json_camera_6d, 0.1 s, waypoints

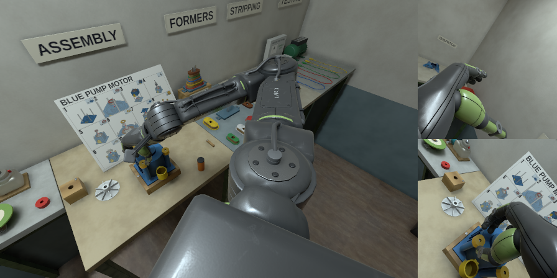R -212 62 568, -7 67 74, -90 -36 24, 32, tips 15 23 125, 23 70 125, 7 70 125, -10 40 66, -21 39 59. L -516 161 -134, -75 -35 56, 66 -29 70, 96, tips 15 12 123, 21 -106 124, 4 -106 125, -13 -107 122, -28 -104 102. Base. Head -65 45. Camera 1429, 0 -70 -71
{"right": {"position": [-0.212, 0.062, 0.568], "rotation": [-0.431, 0.646, -0.629, -0.899, -0.364, 0.243], "gripper": 0.032, "thumb": [0.015, 0.023, 0.125], "index": [0.023, 0.070, 0.125], "middle": [0.007, 0.070, 0.125], "ring": [-0.010, 0.040, 0.066], "little": [-0.021, 0.039, 0.059]}, "left": {"position": [-0.516, 0.161, -0.134], "rotation": [0.078, -0.892, -0.445, 0.658, -0.290, 0.695], "gripper": 0.096, "thumb": [0.015, 0.012, 0.123], "index": [0.021, -0.106, 0.124], "middle": [0.004, -0.106, 0.125], "ring": [-0.013, -0.107, 0.122], "little": [-0.028, -0.104, 0.102]}, "base": [0.000, 0.000, 0.000], "head": [-1.131, 0.792]}

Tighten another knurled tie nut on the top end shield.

{"right": {"position": [-0.212, 0.053, 0.559], "rotation": [-0.425, 0.648, -0.632, -0.903, -0.358, 0.240], "gripper": 0.031, "thumb": [0.016, 0.024, 0.125], "index": [0.023, 0.071, 0.124], "middle": [0.007, 0.070, 0.125], "ring": [-0.010, 0.040, 0.066], "little": [-0.021, 0.039, 0.060]}, "left": {"position": [-0.516, 0.161, -0.134], "rotation": [0.078, -0.892, -0.446, 0.658, -0.290, 0.695], "gripper": 0.096, "thumb": [0.015, 0.012, 0.123], "index": [0.021, -0.106, 0.124], "middle": [0.004, -0.106, 0.125], "ring": [-0.013, -0.107, 0.122], "little": [-0.028, -0.104, 0.102]}, "base": [0.000, 0.000, -0.001], "head": [-1.123, 0.792]}
